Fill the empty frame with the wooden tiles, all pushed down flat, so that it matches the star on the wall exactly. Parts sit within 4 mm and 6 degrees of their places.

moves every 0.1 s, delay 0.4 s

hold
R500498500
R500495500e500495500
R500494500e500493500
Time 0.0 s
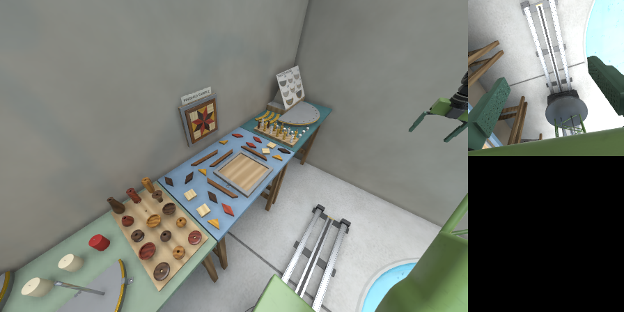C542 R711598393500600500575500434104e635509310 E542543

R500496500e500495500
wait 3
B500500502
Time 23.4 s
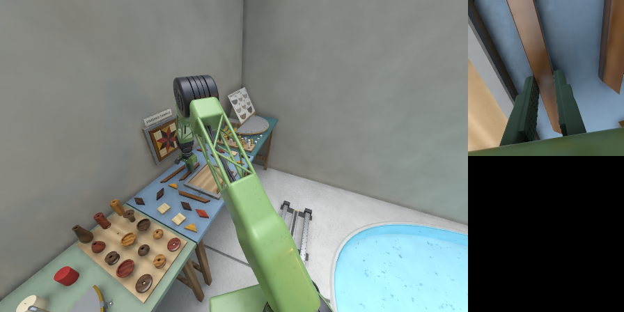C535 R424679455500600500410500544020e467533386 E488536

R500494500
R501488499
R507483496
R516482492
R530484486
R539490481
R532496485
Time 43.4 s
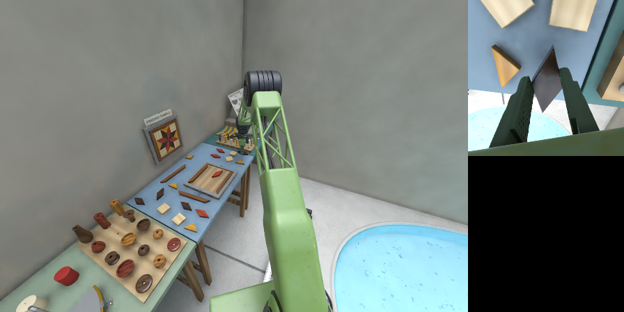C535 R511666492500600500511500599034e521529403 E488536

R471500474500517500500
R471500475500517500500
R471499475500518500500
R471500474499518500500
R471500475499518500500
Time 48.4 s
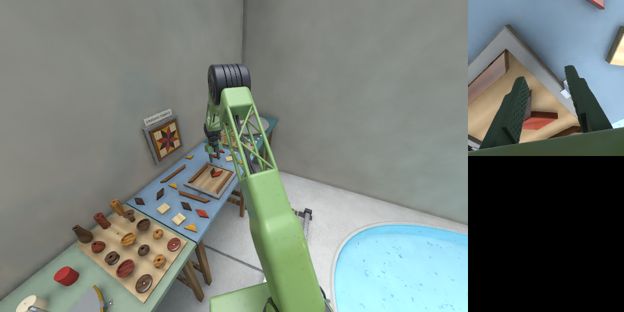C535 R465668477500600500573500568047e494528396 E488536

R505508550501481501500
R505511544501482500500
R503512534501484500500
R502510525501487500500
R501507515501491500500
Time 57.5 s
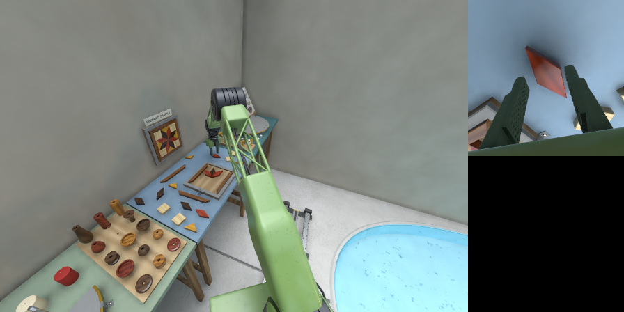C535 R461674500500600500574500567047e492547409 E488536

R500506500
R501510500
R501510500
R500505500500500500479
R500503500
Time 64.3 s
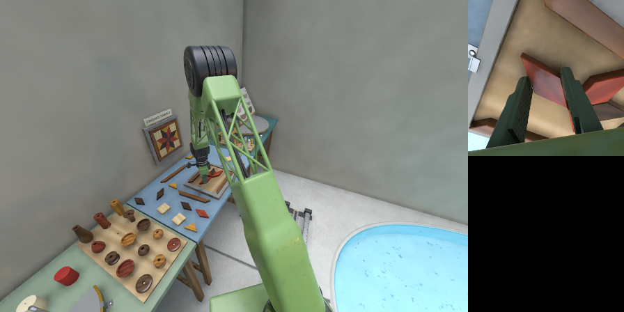C535 R452675428500600500468500595038e482513375 E488536

R509488515500501500500
R513490522500501500524
R518493529500501500500
R521496535500501500500
R523498538500501500500
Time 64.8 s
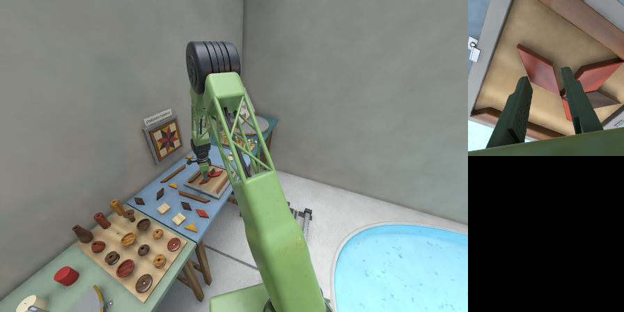C535 R454669432500600500468500595038e485511374 E488536

R524500540500501500500
R525501541500501500500
R525501541
R525500541501501500500
R525501541501502500500
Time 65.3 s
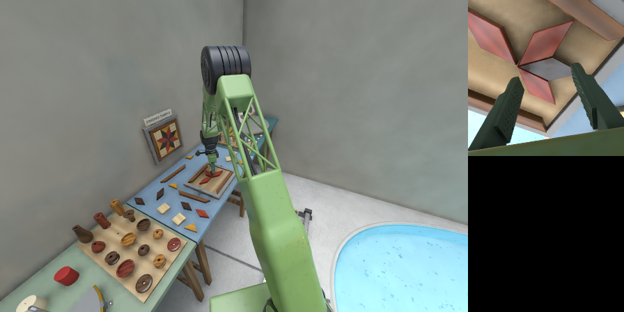C535 R466667451500600500470500595062e494515383 E488536

R525503541
R524506540
R522509537500501500500
R519510530
R514511523501501500500
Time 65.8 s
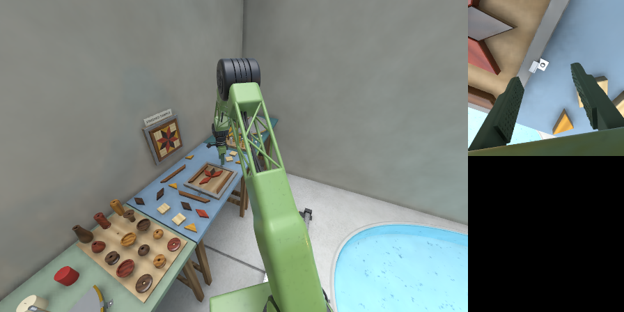C535 R479668474500600500472500596062e503523394 E488536

R509508515
R505506509
R503504505
hold
hold
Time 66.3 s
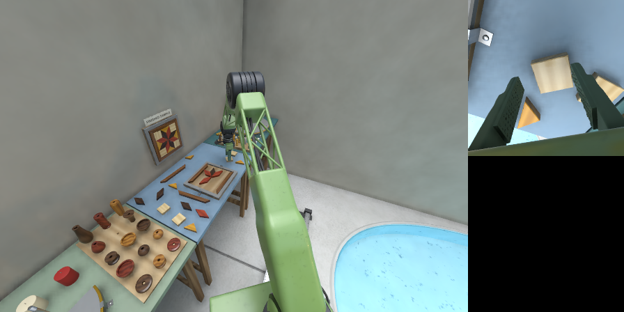C535 R488672488499600500473500596062e508533404 E488536

hold
R500505500
R500510499
R500510499
R500505500500501500479
R500502501
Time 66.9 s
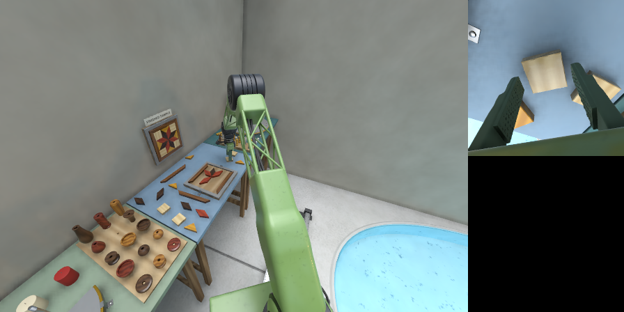C535 R489673490499600500473500596062e509534405 E488536

R500502501
hold
hold
hold
hold
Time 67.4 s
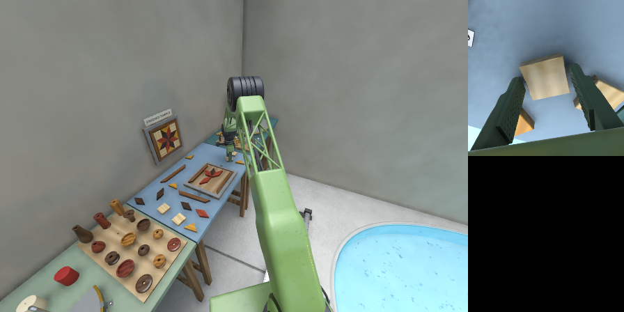C535 R489677489499600500474500597049e508536406 E488536

R500494500500500500490
R500488499
R498482497500501500500
R495481494500503500500
R491482488500506500500
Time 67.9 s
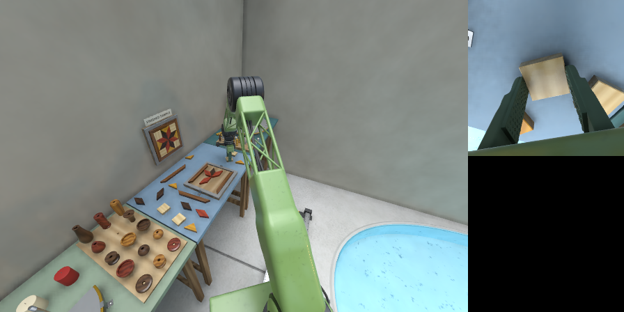C535 R489677489499600500474500597048e509536406 E488536

R486484482500508500500
R479487474500510500500
R474492468499511499500
R471495463499512500500
R468499461500512500500
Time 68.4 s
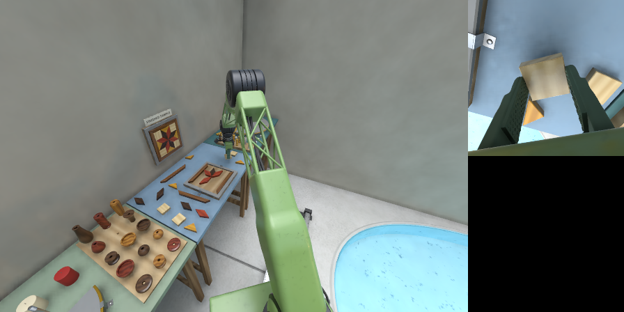C535 R485667484499600500482499598048e507528399 E488536

R468499460500512500500
R468500460499512500500
R468500460499512500500
R468500459500512500500
R468501460500512500500
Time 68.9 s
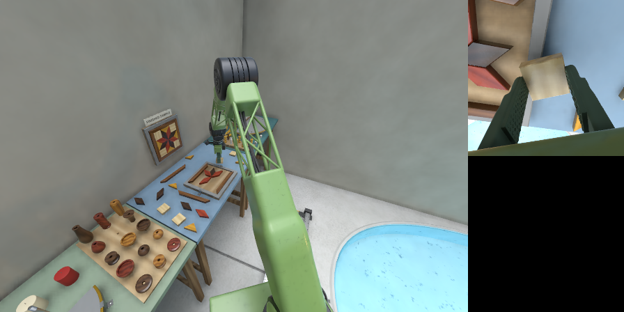C535 R470665465500600501504499600048e497519388 E488536

R469502461499512500500
R470504464499511500500
R474507467500511501500
R480507474500510501500
R486506482499509500500
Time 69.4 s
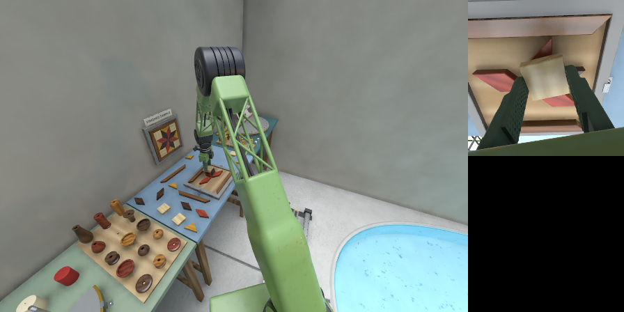C535 R452665443500600500527500596048e485513377 E488536

R491504489499506500500
R495503494500503500500
R498501498
hold
hold
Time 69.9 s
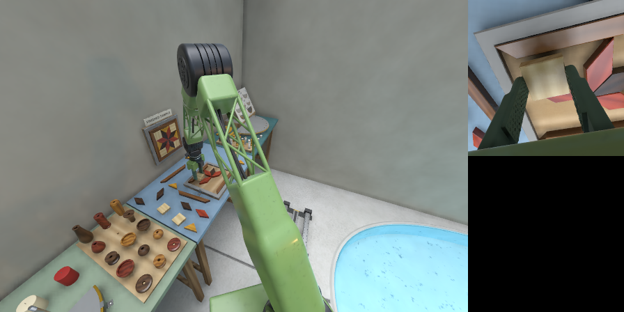C535 R442668430500600500543500590048e478512372 E488536

hold
R500501500
R500503500
R500505500
R500506500
R500505500
R500505500
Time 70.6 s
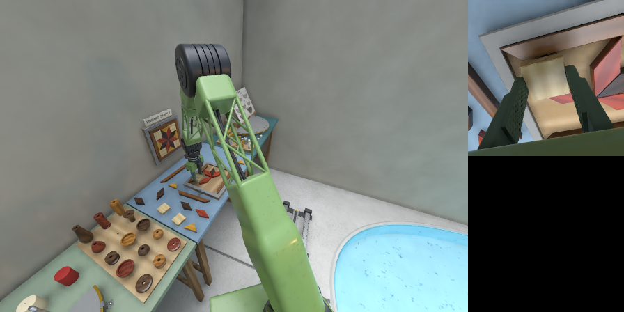C535 R442669430500600500544500590048e477513372 E488536

R500507500
R500507500
R500505500
R500506500
R500504500
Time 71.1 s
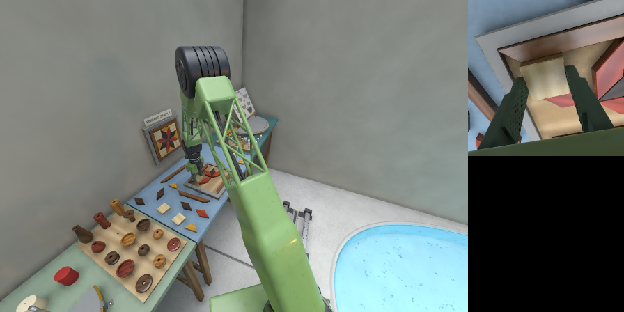C535 R442672430500600500544500590048e476514373 E488536

hold
hold
R500502500500500500510
R500502500500500500505
hold
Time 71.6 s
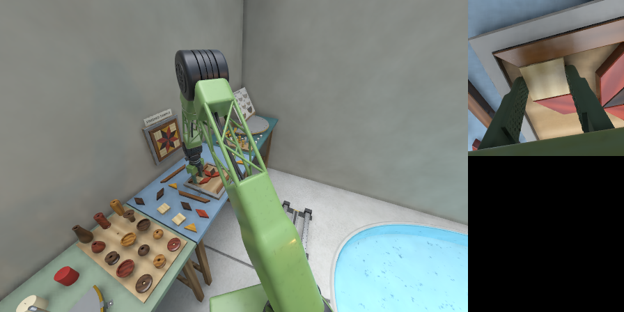C535 R442674430500600500544500590048e476515374 E488536

hold
R500499500
R500496500
R500492501
R502489503
R505488506
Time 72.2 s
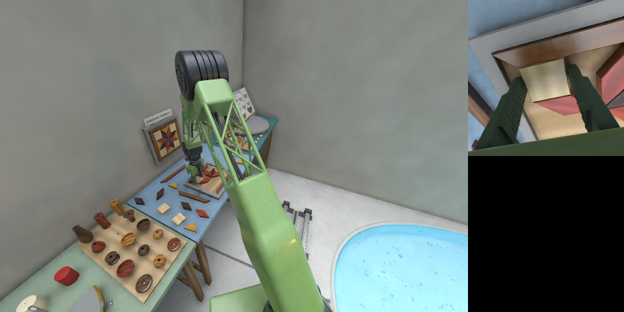C535 R442675430500600500544500590053e476516374 E488536

R509488513
R513491520500500500508
R519494527
R523496532
R527498537
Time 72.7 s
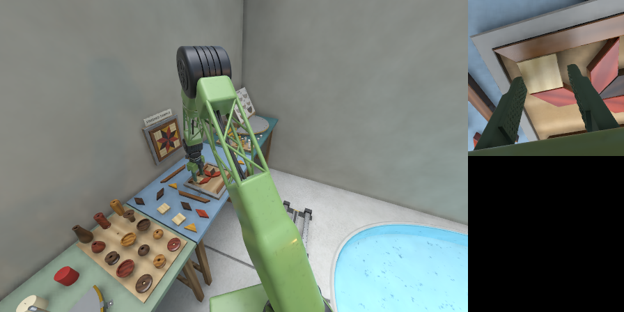C535 R444669433500600500544500590053e479513373 E488536

R528499540
R529500541
R529501540
R529501540
R529499540
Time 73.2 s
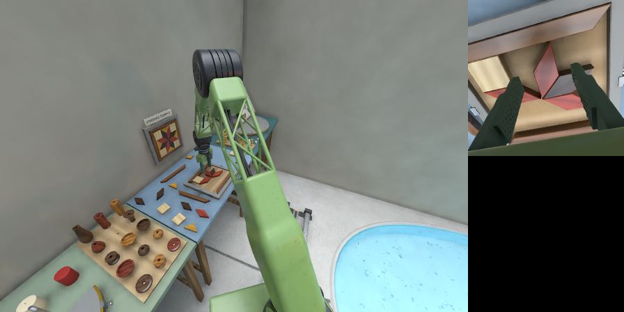C535 R457667451500600500544500590061e488516382 E488536

R529500541
R529501541
R529500541
R529501540
R529502540
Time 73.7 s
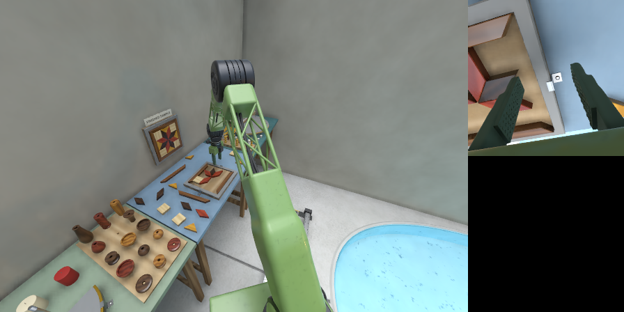C535 R472667473500600500544500590061e499524393 E488536

R528505540501501500500
R526508537
R523511532
R517511525
R512509518
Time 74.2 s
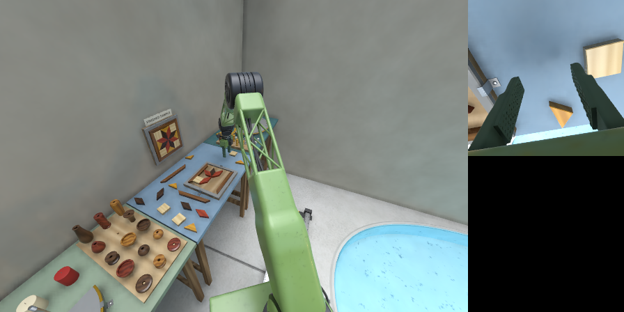C535 R488668495500600500544500590061e509535405 E488536

R508506510
R504504505500500500500
R501502502
hold
hold
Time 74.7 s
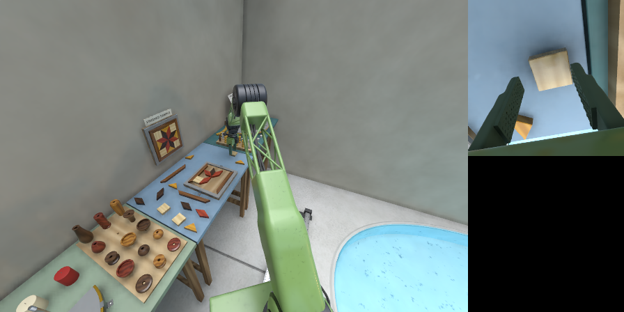C535 R497673507500600500545500590061e514545413 E488536

hold
R500505500
R500509499
R500509500
R500506500500500500479
R500504500
hold
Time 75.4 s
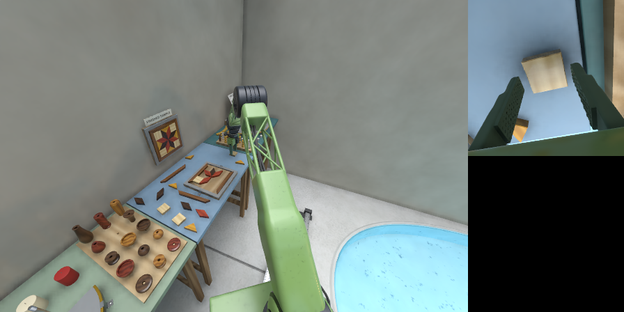C535 R497675508500600500544500590061e514546414 E488536

R500501500
R500501500
hold
hold
hold
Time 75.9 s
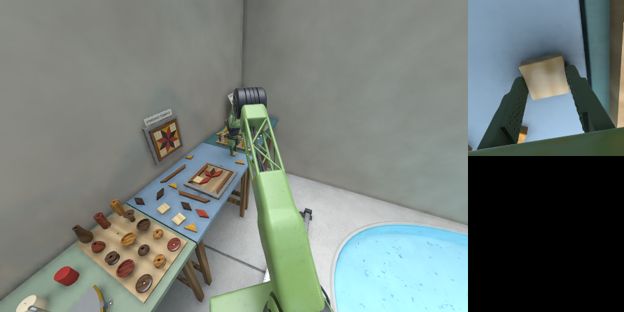C535 R497677508500600500544500590049e514547415 E488536

hold
R500494500
R500488499
R499482497
R498481493
R496481485
R495483477
R492488467
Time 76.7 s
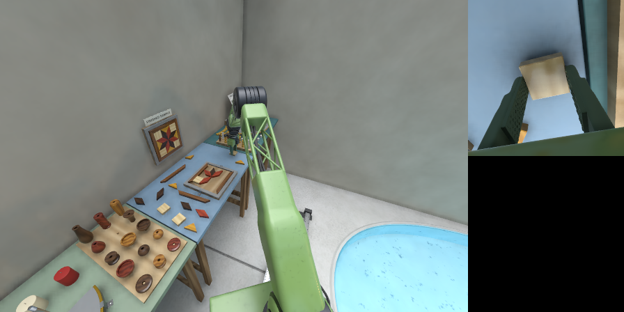C535 R497674507500600500544500590048e514544413 E488536

R491492460
R490495454
R489498451
R488499449
R488500449
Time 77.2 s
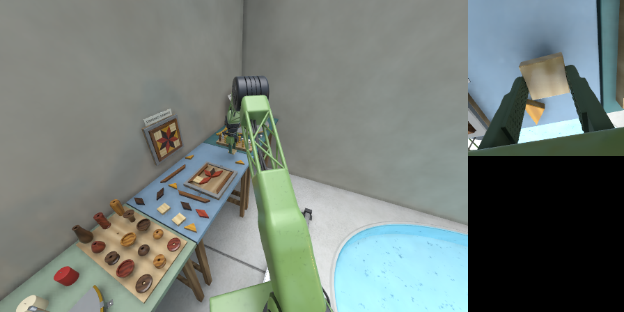C535 R494666495500600500544500590048e512531403 E488536

R488501449
R488502450
R489504454
R490506459499499500500
R493507469
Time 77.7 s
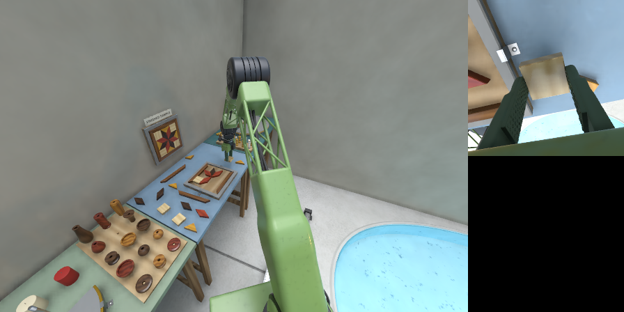C535 R488665468500600501544499590048e508517389 E488536

R495506478
R496504486
R498503492
hold
hold
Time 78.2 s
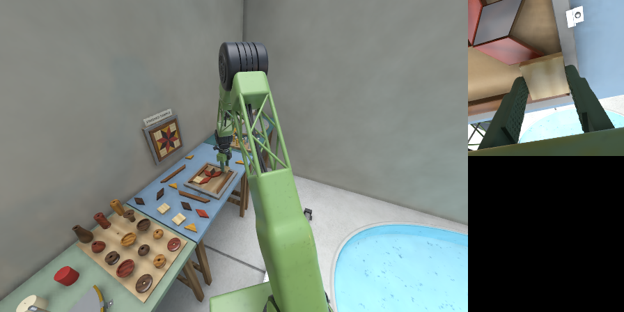C535 R483668447500600500544500590048e503511382 E488536

hold
R500500500
R500501500
R500503500
R500504500
R500505500
R500506500
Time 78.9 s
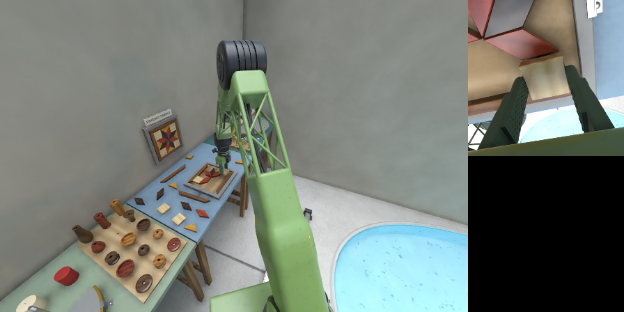C535 R482669444500600500544500590048e503511381 E488536

R500506500
R500506500
R500505500
R500506500
R500506500
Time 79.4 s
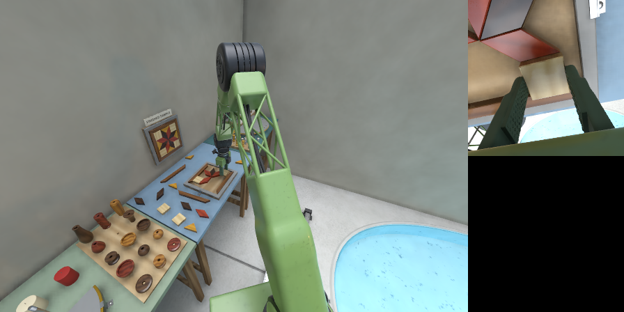C535 R482672444500600500544500590048e502512383 E488536

R500504500
R500502500
hold
hold
R500500500
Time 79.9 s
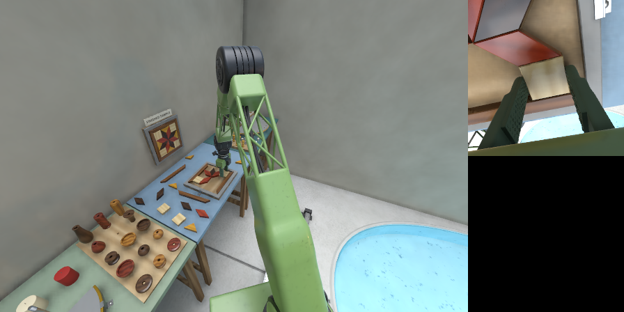C535 R482674444500600500544500590048e502514384 E488536

hold
hold
hold
R500500500500500500510
R500500500500500500505
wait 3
R500498500
R500495500
R502492503
R505490506500499500500
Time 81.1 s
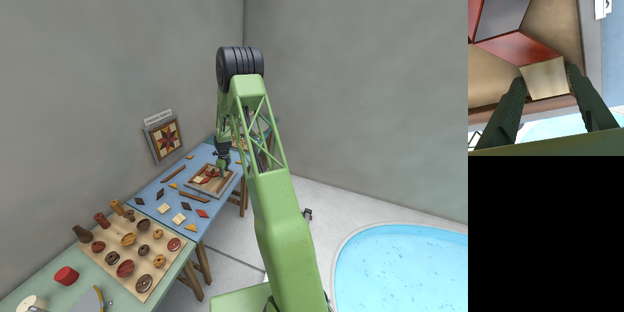C535 R482674444500600500544500590053e502514384 E488536

R510490512500498500500
R515491519500497500494
R521494529500496500500
R526496535500496500500
R530499540501495500500
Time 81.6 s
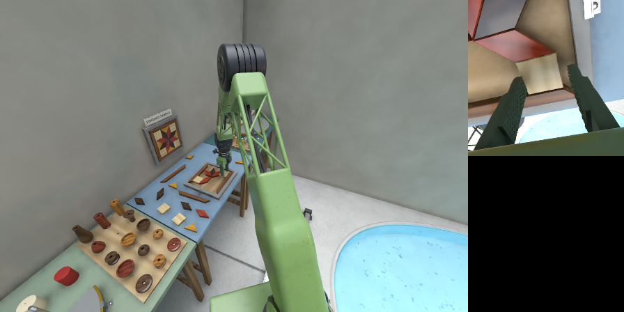C535 R485670447500600500542500591053e504512383 E488536

R532503542501495500500
R531507541500496500500
R528511537500496500500
R522511529501496500500
R516510521501497500500
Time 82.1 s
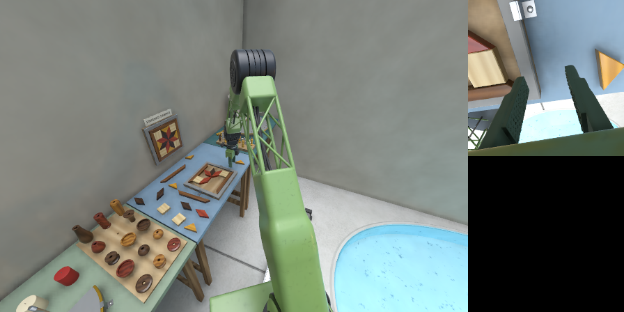C535 R499668466500600500535500594047e514517392 E488536

R510507513500498499500
R505504507
R501502502501499500500
R501500501
hold
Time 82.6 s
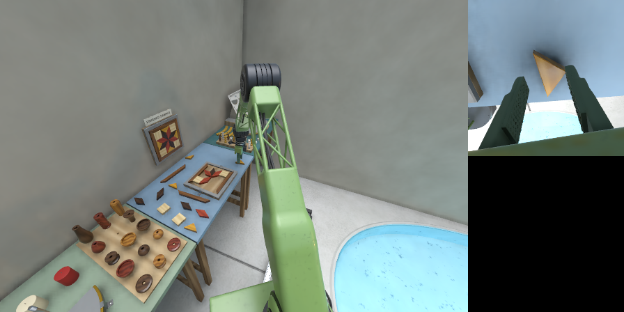C535 R510674480500600500529500596047e521527401 E488536

hold
R500505500
R500510500500501500500
R500510500
R500506500500500500479
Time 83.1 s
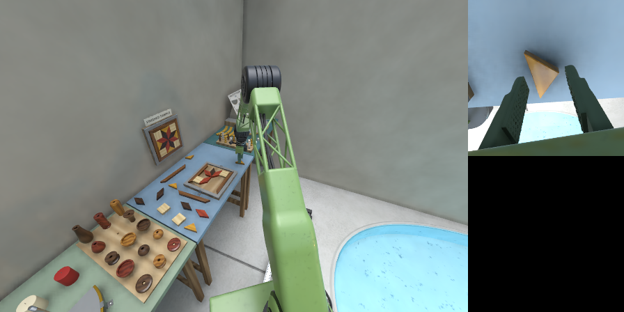C535 R510674481500600500528500596047e521527401 E488536

R500503500
R500502500
hold
R500501500
hold
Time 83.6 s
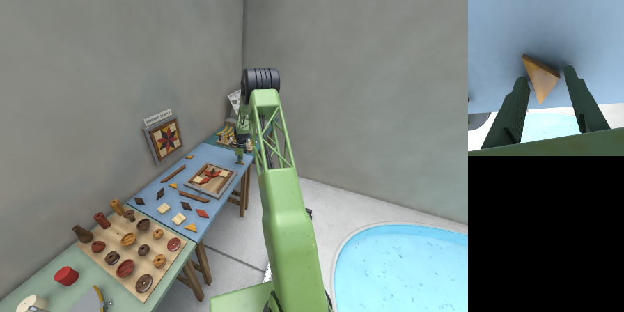C535 R510678481500600500528500596034e521529403 E488536

R500501500500500500490
R500500500
R500495500
R500488500500501500500
R498482499500502500500
R496480497500504500500
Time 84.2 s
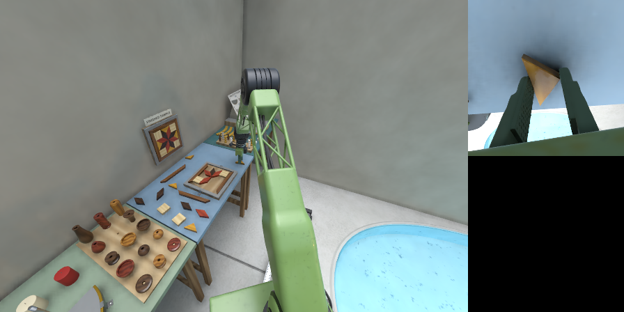C535 R510678481500600500528500596033e521529403 E488536

R492481495500509500500
R488483493500514500500
R482488491499517500500
R479491488499518500500
R476496486500519500500
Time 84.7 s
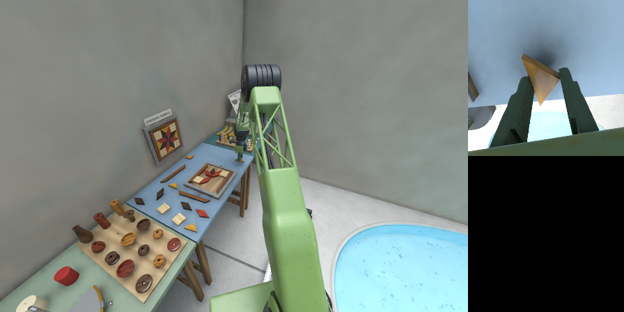C535 R509670480500600501533499594033e521524398 E488536

R474499485500519500500
R473500485500519500500
R473500484500519500500
R473500484500519500500
R473500485500519501500
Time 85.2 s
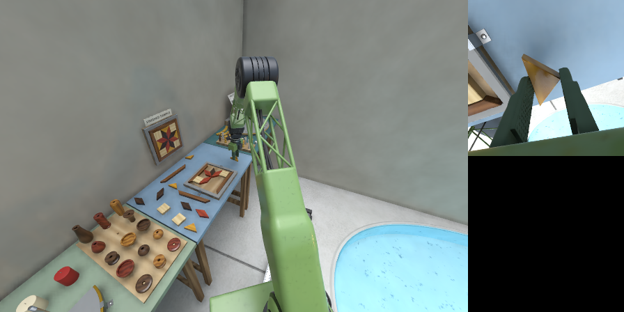C535 R498665474500600500562500578033e513519393 E488536

R473500485500519501500
R473500484500519500500
R473500485499519500500
R473500485499519500500
R474500485500519500500
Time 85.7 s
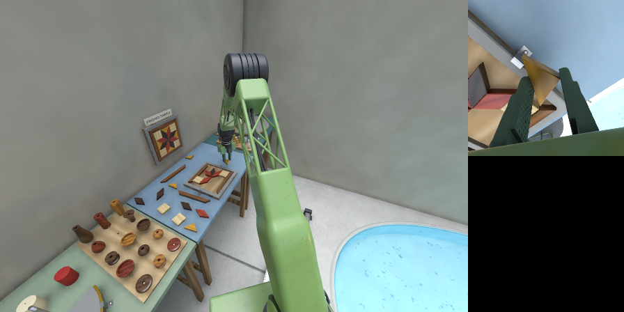C535 R484665465500600500586500551033e504517389 E488536

R473500484500519500500
R473500484500519500500
R473500485500519500500
R474501485500519500500
R474502485500519501500
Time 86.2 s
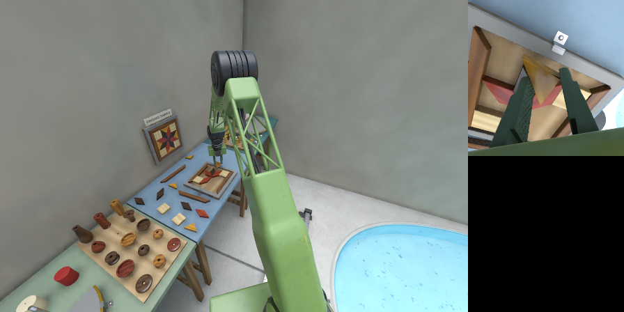C535 R469665457500600500599500517033e495516384 E488536

R475505486500519501500
R478506487500519500500
R483507490500517500500
R488506493500513500500
R493505496500509500500
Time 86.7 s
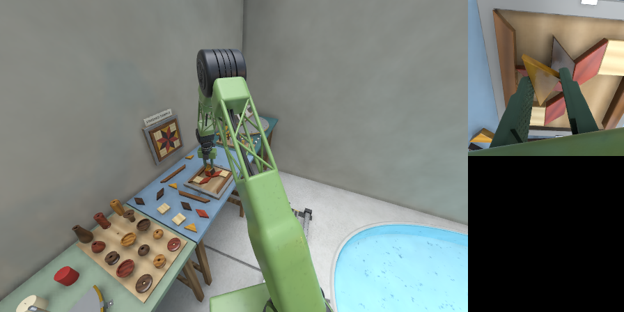C535 R454666449500600500598500481033e486515380 E488536

R496503498500505500500
hold
hold
hold
hold
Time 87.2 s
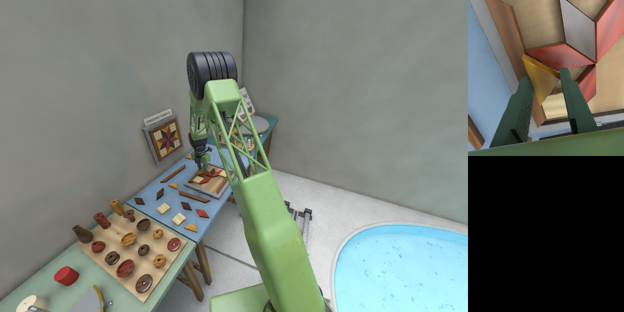C535 R447669444500600500590500457033e482517379 E488536

R500501500
R500503500
R500504500
R500505500
R500505500
R500505500
R500505500
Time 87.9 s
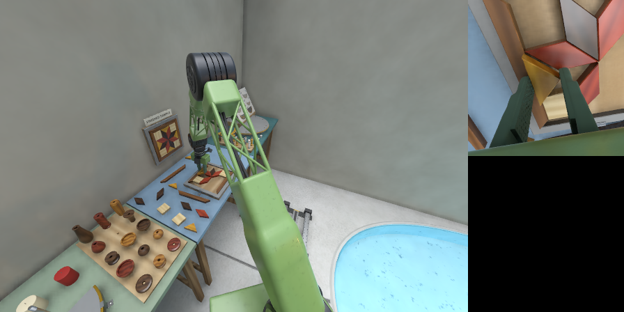C535 R447670444500600500590500456033e481517379 E488536

R500505500
hold
R500501500500500500510
R500500500500500500505
hold
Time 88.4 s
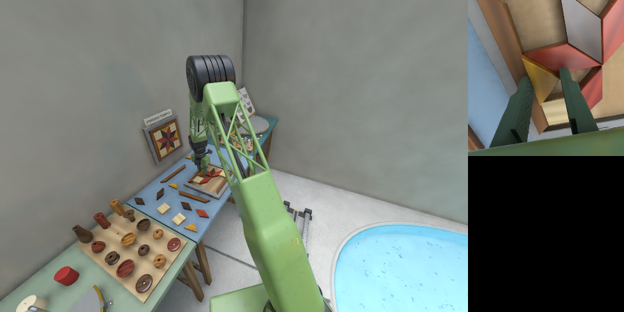C535 R447673444500600500590500456033e481519381 E488536

hold
R500500500500500500475
hold
hold
hold
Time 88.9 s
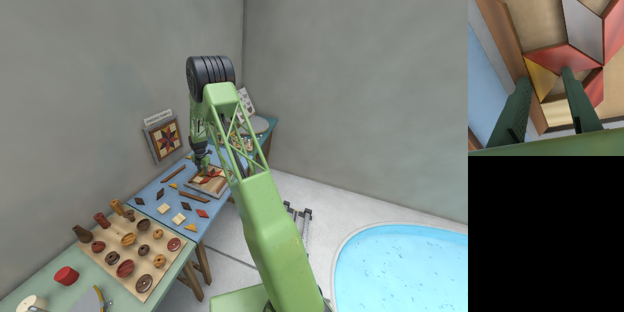C535 R447673444500600500590500456038e480519381 E488536

hold
R500502500
R500505499
R500505499
R500504500
R500503500
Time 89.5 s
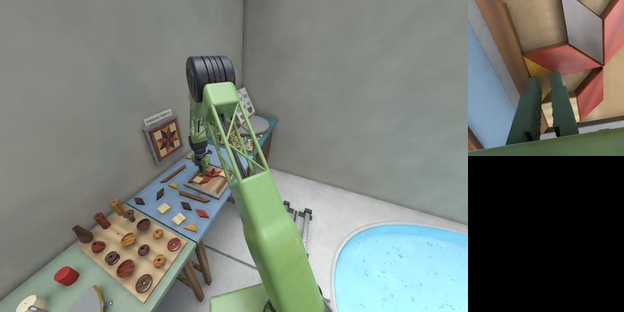C535 R447673444500600500590500456013e480519381 E488536

hold
hold
R500496500
R500488500
R500479500
R499475500
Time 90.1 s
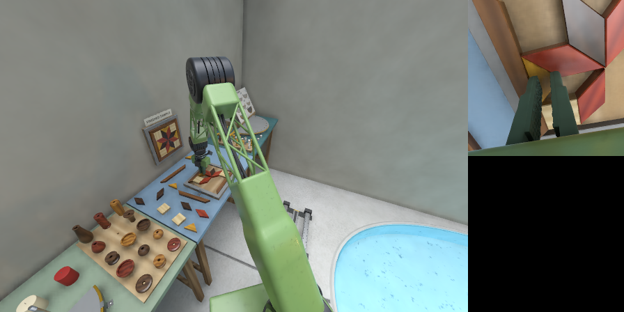C535 R447675444500600500590500457013e480520381 E488536

R500477500
R500481500
R500488500
R500493500
hold
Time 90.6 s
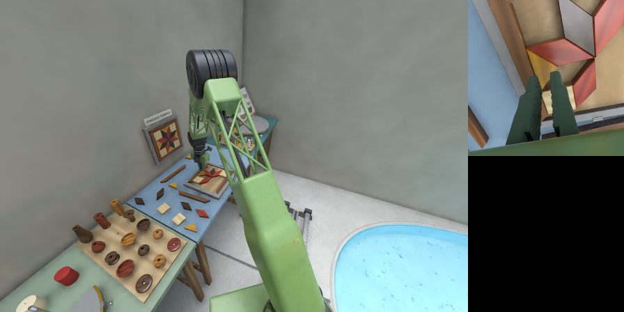C535 R447665444500600500590500456013e483514377 E488536

R500499500
hold
hold
B500500504
B500500516
